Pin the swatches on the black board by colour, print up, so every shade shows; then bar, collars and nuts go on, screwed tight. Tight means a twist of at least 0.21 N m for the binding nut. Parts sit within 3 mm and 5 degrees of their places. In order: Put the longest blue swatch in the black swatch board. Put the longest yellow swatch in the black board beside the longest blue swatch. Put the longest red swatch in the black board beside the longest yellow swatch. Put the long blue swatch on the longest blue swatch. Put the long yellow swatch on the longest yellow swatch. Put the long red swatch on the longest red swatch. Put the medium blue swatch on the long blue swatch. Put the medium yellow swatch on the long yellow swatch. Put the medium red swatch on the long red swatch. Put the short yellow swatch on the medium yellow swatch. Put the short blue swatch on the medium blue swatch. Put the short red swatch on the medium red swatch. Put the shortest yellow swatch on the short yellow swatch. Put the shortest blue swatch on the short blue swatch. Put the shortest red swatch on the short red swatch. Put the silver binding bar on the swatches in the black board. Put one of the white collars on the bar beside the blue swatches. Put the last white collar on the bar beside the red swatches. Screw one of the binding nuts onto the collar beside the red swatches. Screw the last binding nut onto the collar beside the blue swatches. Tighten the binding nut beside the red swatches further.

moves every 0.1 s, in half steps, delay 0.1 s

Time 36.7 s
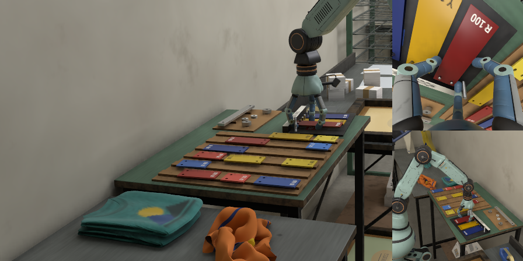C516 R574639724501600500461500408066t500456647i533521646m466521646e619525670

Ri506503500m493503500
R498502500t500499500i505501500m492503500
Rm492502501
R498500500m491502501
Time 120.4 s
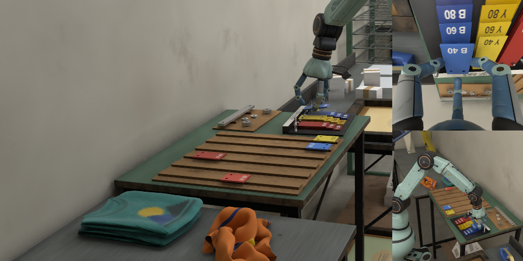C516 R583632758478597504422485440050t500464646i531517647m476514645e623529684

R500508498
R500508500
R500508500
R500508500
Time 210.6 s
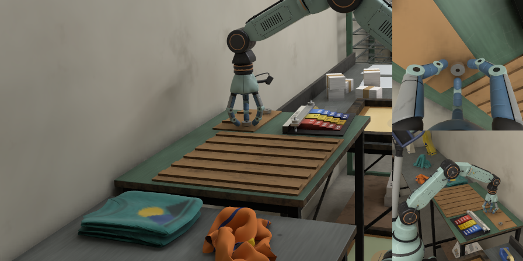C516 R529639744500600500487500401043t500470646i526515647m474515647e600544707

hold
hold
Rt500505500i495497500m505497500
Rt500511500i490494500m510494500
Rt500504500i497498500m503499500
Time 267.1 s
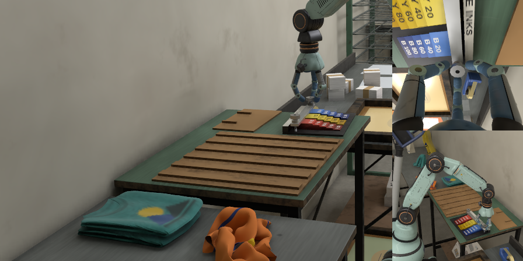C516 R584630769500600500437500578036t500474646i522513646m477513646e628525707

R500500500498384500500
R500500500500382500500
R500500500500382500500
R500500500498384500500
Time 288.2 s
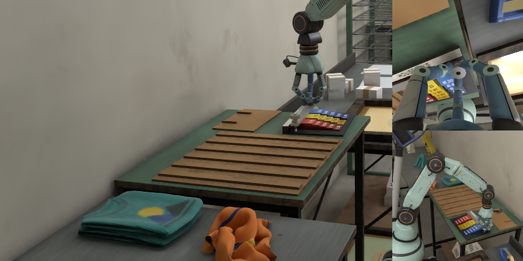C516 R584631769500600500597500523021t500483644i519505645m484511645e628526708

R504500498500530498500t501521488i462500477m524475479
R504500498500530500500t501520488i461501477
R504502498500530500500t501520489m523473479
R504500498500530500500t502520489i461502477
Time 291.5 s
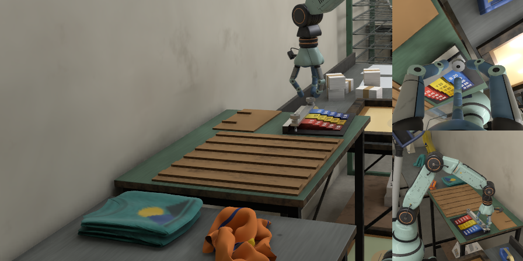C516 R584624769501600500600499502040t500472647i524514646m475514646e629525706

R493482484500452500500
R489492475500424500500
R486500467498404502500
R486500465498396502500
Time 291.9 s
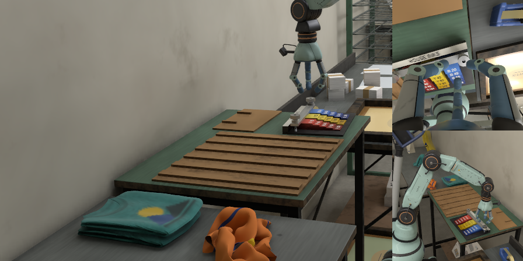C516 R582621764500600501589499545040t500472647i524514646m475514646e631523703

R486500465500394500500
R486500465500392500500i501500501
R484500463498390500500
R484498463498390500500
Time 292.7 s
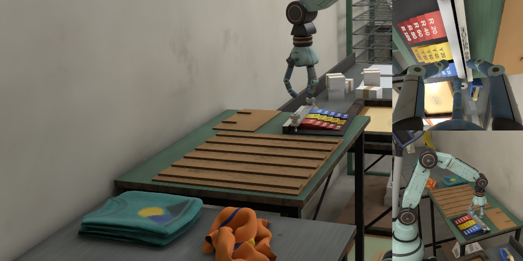C516 R575621748500600500448500585041t500472647i525514647m475514646e633520696

R486500463500392500500
R486500465500392500500
R484500465498392500500
R484500465498392500500
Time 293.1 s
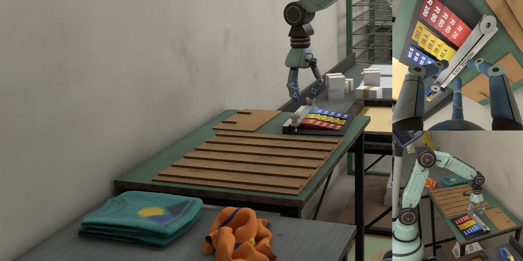C516 R572621740499600500402499519041t500472647i525514647m475514646e634519694

R484500463500390500500
R486500463500392500500
R486500465498392500500
R484500465498390500500
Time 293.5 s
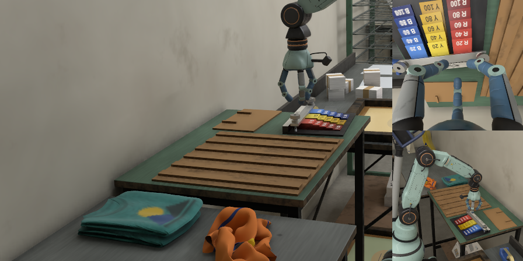C516 R568621732500600500420500440041t500472647i525514647m475514646e634519692

R484500465500392500500
R484500463500392500500
R486500465498396500500
R486500467498400500500
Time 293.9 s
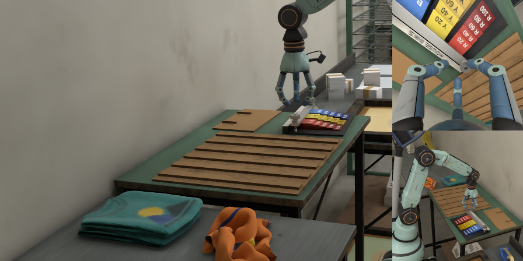C516 R565621724500600500490500401041t500472647i525514647m475514646e634519690

R488500473498418502500
R493502482498442502500
R495504490500468500500
R498506496
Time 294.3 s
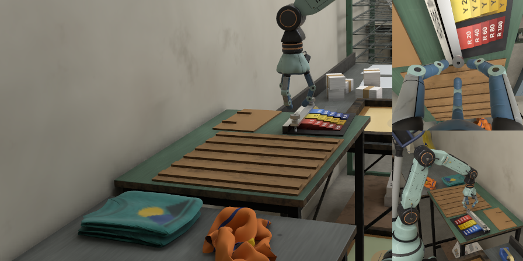C516 R563621719500600500544500410041t500472647i525514647m475514646e634519690

R500506500500498500500
hold
hold
hold
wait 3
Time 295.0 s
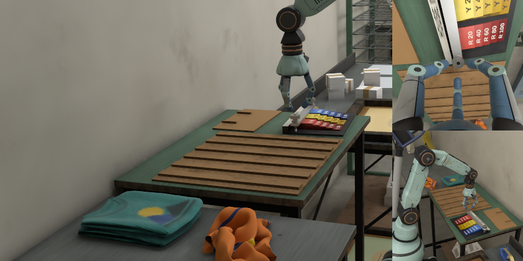C516 R563622719500600500546500411041t500472647i525514647m475514646e633519690

R502510500
R502520500
R502526500
R502530500
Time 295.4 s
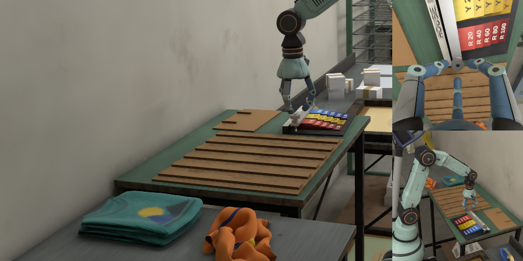C516 R563625719500600500546500411041t500472647i525514647m475514646e633519690

R502528500
R500520500
R500510500
hold
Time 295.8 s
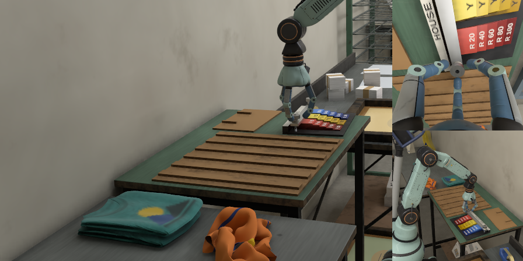C516 R563630719500600500546500411041t500472647i525514647m475514646e630520691

R500500500
hold
Rt500506500i494497500m504497500
R500500500500502500500t500512500i489494500m510494500
R500500500500504500500t500512500i489494499
R500500500500504500500t500505500i494497499m506497500
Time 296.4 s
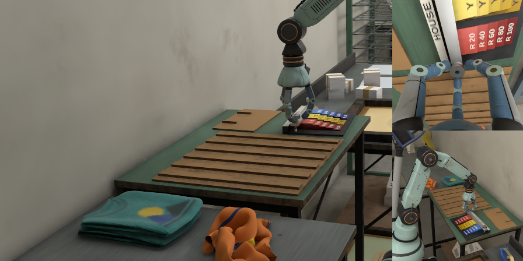C516 R563630719500600500545500411031t500478647i521512647m479512646e630520691

R500500500500506500500t500506497i493496496m505497497
R500500500500518500500t500516491i480488488m518489489
R500500500500534500500t500525486i470482479m528483480
R500500500500560500500t500521489i473485483m524485485
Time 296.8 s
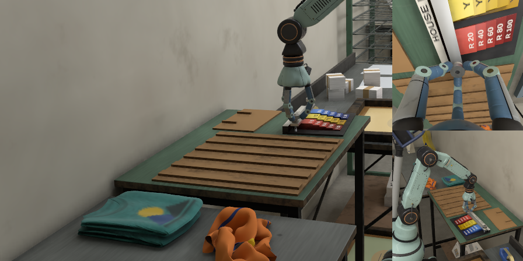C516 R563631719500600500538500408023t500481647i517510647m483511646e630520691

R500498500500582500500t500521489i473486483m522483485
R502498500500598500500t500523487i469485479m523480482
R502500500500606500500t500521489i472487482m520481485
R502498500500610500500t500524487i469486479m523479482
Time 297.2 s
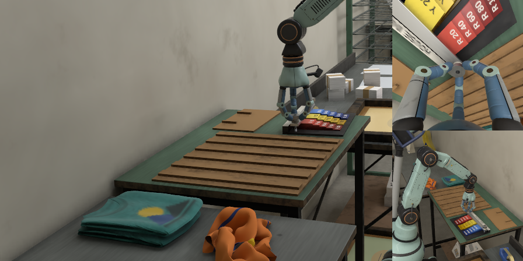C516 R563631719500600500481500402022t500481646i518508647m486512646e630520691

R502498500500610498500t500526485i466484476m525478479
R500500500500612498500t500527484i465484475m526477478
R500498498500610500500m526476478
R500498498502602500500
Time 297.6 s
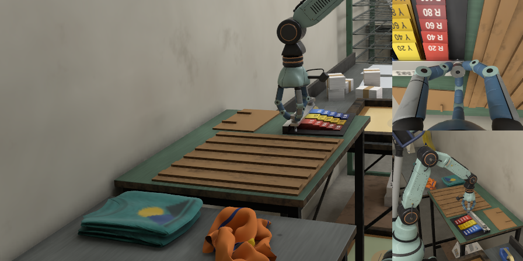C516 R563631719500600500415500448022t500481646i518508646m486512645e630520691

R500498500500594500500
R500498498500584500500
R500498498500574500500m525475478
R500498498500570500500
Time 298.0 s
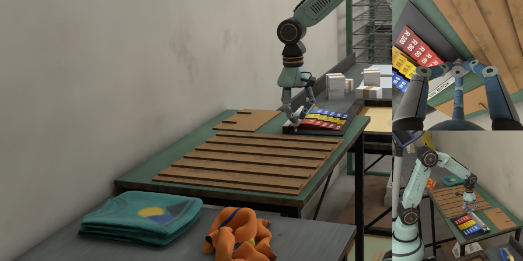C516 R563631719500600500401500516021t500481646i517508646m486512645e630520691

R500498498502568500500
R500498498502568500500
R500498498500568500500i465485475m525474478
R500498500500552500500
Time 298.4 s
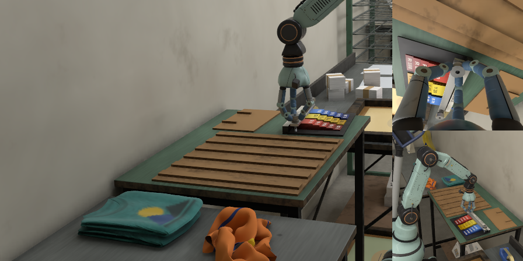C516 R563631719500600500423500563021t500481646i517509646m485512646e630520691

R500498500500534500500
R500498498500524500500
R500498498500524500500m525473477
R500498498500524500500
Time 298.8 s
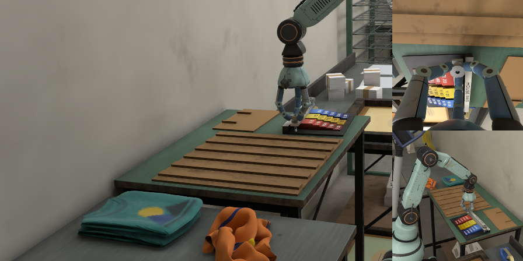C516 R563631719500600500444500583021t500481646i516510646m485512646e630520691

R500500500500494500500
Rt501527483m523471477
hold
R500500500500502500500
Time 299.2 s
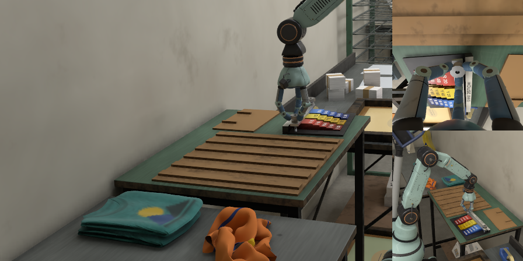C516 R563631719500600500445500584021t500481646i516509646m485512646e630520691

Ri467484476m523472477
R502500498500504500500
R502500498500510500500
R500500500500516500500
hold
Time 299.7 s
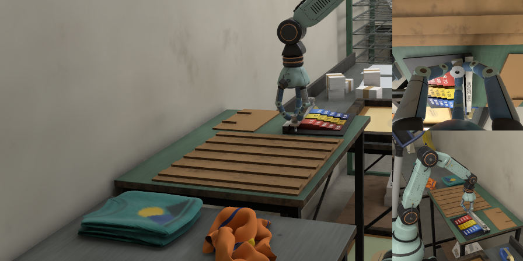C516 R563631719500600500448500585021t500481646i516509646m485511646e630520691

Rt501528484i467486477m522470477
hold
hold
R500500498500510500500
R500500498500516500500
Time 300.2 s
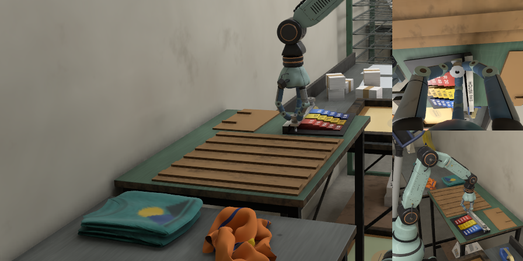C516 R563631719500600500451500587021t500480646i517508646m486511645e630520691

R500500498500518500500t501528483i466488477m521469477
R500500498500520500500t501528483
R500500498502518500500t501528483
R498498504502514500500t501526484i465484475m519498491
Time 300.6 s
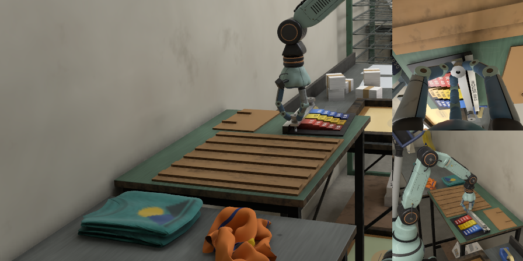C516 R563631718500600499461501592020t500483645i517509646m485491640e630520691

R504500508500512498500t500523487i470480476m522508492
R507500510500510500500
R507500510500510500500
R507500510502510500500
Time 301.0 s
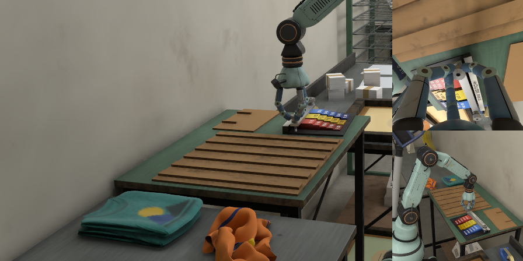C516 R562631718500600499469500595016t500486644i514509646m489486636e630520691

R505500510502516498500
R505500510500524498500
R505502510500528500500
R507502510502528500500i468485476
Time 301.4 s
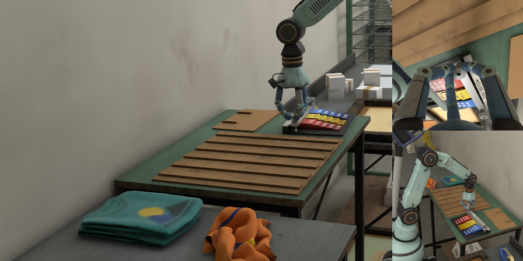C516 R562631718500600499481501598016t500486644i515506646m490486636e629521691

R505502510502528500500
R505502510502528500500i467489476m521506491
R505502510502528500500
R505502510500526500500i466491476
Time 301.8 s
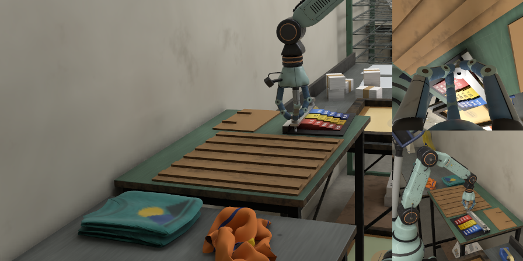C516 R563630718500600500503500600016t500486644i517503646m490487636e630520691

R505504510500516500500i467488477
hold
hold
R507504510502512500500
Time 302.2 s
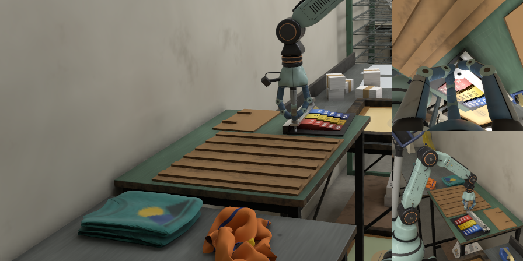C516 R562630718500600499514501599014t500486644i515501645m490488636e630520691

R507504510502526500500i470491479m520506492
R509504510502540500500
R509504510502548500500t500520488i471493480
R507504512502554498500
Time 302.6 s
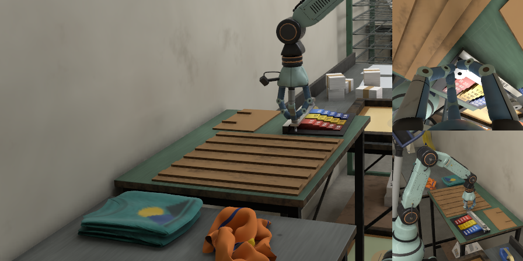C516 R562630718500600499532501595013t500486644i515497643m491489636e630520691

R511504509500554498500t500520489i474497484m520505493
R510504507500552500500t500519489i476499487
R510506507502546498500t500518490i479500489m519504493
R511506509502526498500t500517490i480501490m518504493
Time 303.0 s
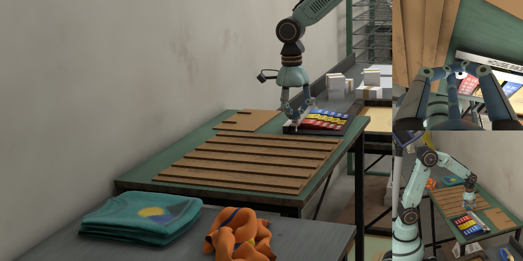C516 R562630718499600499566501575008t500489644i509492639m491491638e630520691

Rt500515492i483503493m516505495
Rt500514493i485505495m514506497
Rt500512494i487506496m512507498
R502500502500500500500t500511495i489507498m510508500
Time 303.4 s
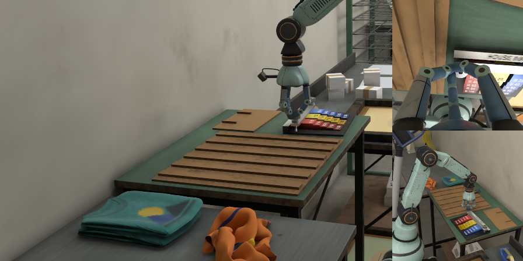C516 R562630718499600500575501567009t500488645i508491639m491491638e630520691

Rt500512494m511508499
Ri487505496
hold
R500500502500500500500
hold
Rt500511494m512505497
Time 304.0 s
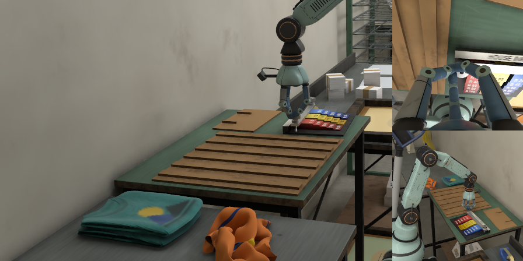C516 R561629717499600499575502567005t500490645i508494641m491494640e630520691

Ri487503496
R500500500
hold
Rt500509494i488503496
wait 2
Rt500508495i490501496m510502497
Rt500503498i496505500m504505501
Rt500496500i504509504m496509505
Rt500493501i508511505m493512506
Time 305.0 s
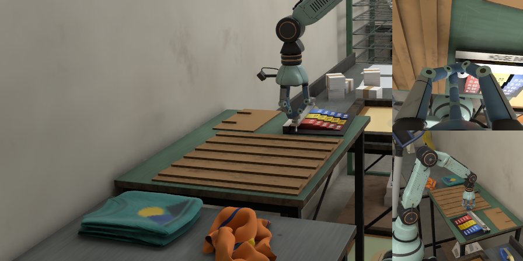C516 R561629717499600499575501567004t500490645i509495641m491495640e630520691

R502502502i507511505m493511506
Ri506511505m494511505
R506506506i504511504m496512504
R513506509500500498500i503512504m496513504
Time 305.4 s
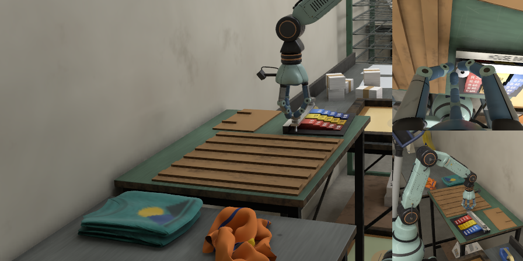C516 R561628717498600499575502567014t500483646i515501644m486500644e630520691

R515502513502500496500i502513504m497514504
R513490511i501514504m498515504
R506484506500500498500i499509501m500511502
R502490500i498500499m502503500
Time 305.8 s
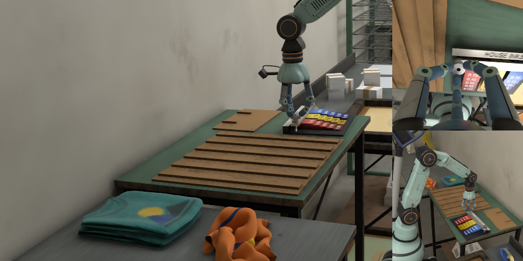C516 R563627719500600500575500566024t500483646i518513648m482511648e631520691

Ri498495498m503496498
Ri498494498m503494498
Ri499496499
Rt500496500i503500499m497499499
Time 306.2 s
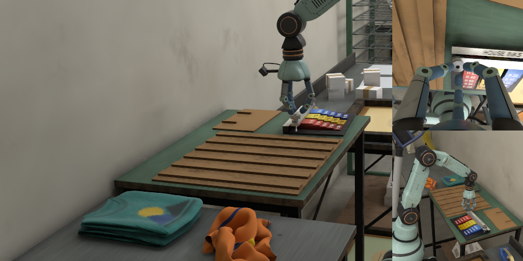C516 R563626719500600500575500566021t500483646i515511647m484511647e632519690

R500496500500496500500t500489500i510505500m491504500
R500492500500490500500i509505500m491505500
R500486500500470500500t500493500
R498482500500446500500
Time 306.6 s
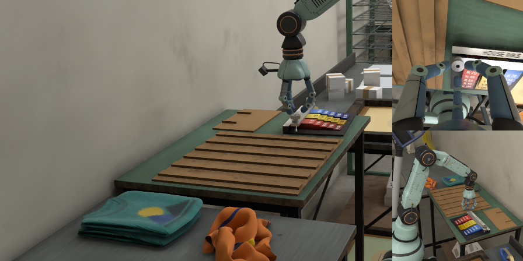C516 R563625719500600500572500569035t500474646i522513646m478513646e632519690

R498486500500426500500
R500494498500412500500
R500498498498416500500
R500500500498428500500
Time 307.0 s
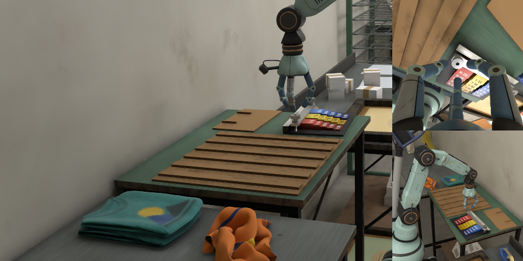C516 R563622719500600501528499596041t500471646i524514646m475514646e634519690

R500500500500452500500
R500500500500474500500
hold
R500500500500498500500
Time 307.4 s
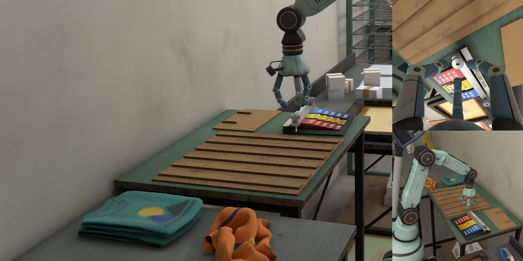C516 R563622719500600500489500599041t500471646i525514646m475514646e634519690

hold
hold
hold
R500510502
R502522502
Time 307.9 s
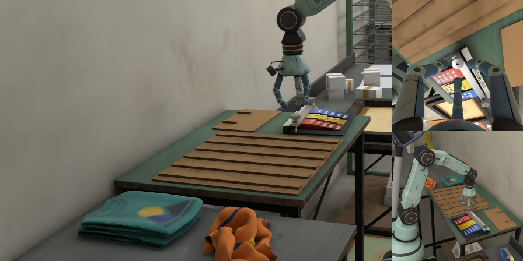C516 R563622719500600500488500599041t500471646i525514646m475514646e634519690

R502530502
R500532500
R500528500
R500522500
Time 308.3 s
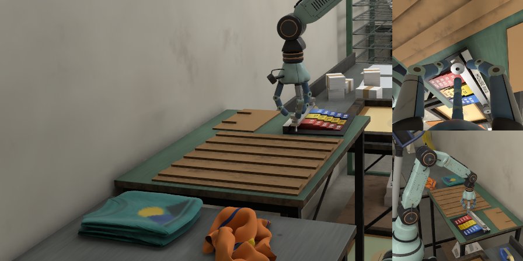C516 R563629719500600500488500599041t500471646i525514646m475514646e631520691

hold
R500502500
hold
hold
Rt500511500i490494500m510494500
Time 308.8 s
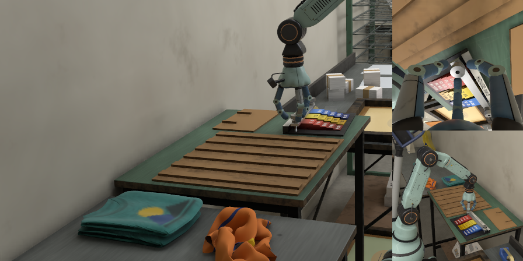C516 R563631719500600500488500599041t500471646i525514646m475514646e630520691

Rt500512500
R500500500500502500500t500512500i490494500m510494500
Rt500506497i492495496m508495496
R500502500500502500500t500514492i481489488m519489488
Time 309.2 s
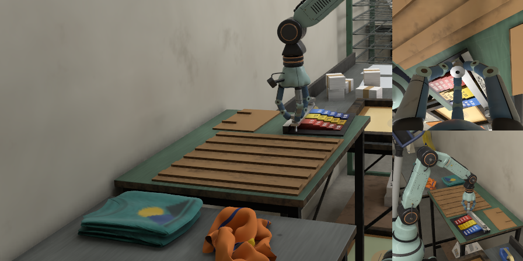C516 R563631719500600500489500599025t500480648i518511648m482510648e630520691

R500502500500502500500t500522486i471483478m528483479
R500500500500506500500t500524486i470483478m529483478
R500498500500512500500m529483478
R500498500500520500500i470485478m529482478
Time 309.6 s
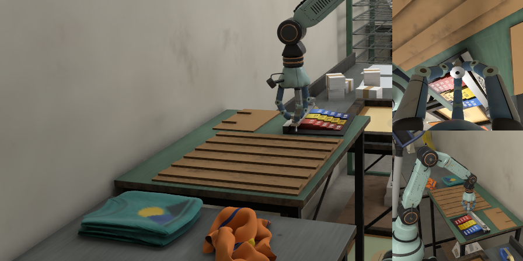C516 R563631719500600500492500600022t500482646i517508646m484510646e630520691

R500498500500526500500t500524486i468485477m529481477
R500498500500536500500i467486477m529480477
R500498500500540500500
R500498500500532500500i466487477m527477478
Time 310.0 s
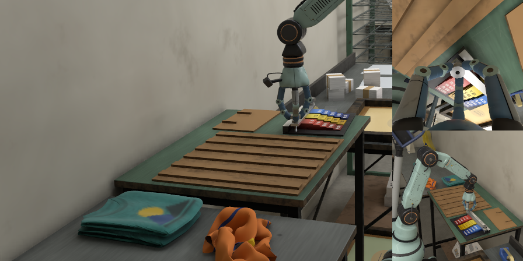C516 R563631719500600500515500599022t500482646i518507646m486513646e630520691

R500498500500522500500m525476478
R498498500502518500500m524474478
R498498500502516500500
R500500500500496500500i466488477m522473478
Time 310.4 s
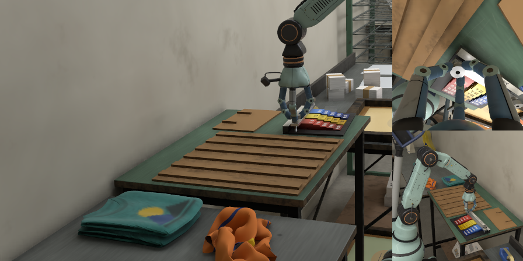C516 R563631719500600500531500595022t500481646i518507646m488514645e630520691

hold
Ri465489477m521471478
hold
hold
R500500500500506500500i466488477m521470478
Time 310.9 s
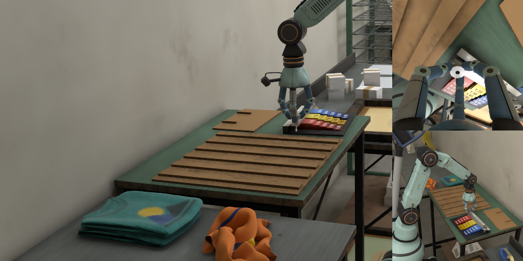C516 R563631719500600500527500596021t500481646i517508646m487513645e630520691

R500500500500510500500
hold
Rt501525485i467489477m520469477
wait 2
Rt500514494i482493491m514485490
Rt500501500i500499500m501500500
